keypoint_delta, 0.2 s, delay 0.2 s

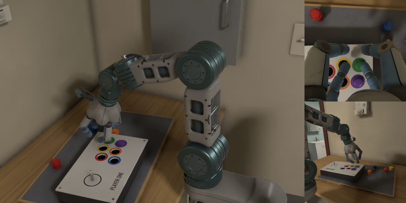R -211 707 992, -32 91 26, 86 16 49, 41, tips 0 -30 158, 29 0 158, 0 30 158, -30 0 158. Base. Camera 821, -2 51 86, 100 4 0

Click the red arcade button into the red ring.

R404505464500505481505503501t500496500i504500500m500503500r496500500 B500500500
